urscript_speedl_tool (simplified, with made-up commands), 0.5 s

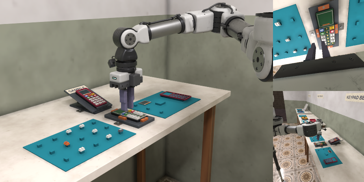R -35 319 894, 0 100 0, 64 0 77, 20. Base. Camera 386, 0 29 96, 100 1 0

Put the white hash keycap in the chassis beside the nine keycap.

speedl(in_tool([0.046, -0.203, 0.030, 0.00, 0.00, 0.00]), a=5)
rq_move(208)
set_base([0.000, 0.000, 0.000])
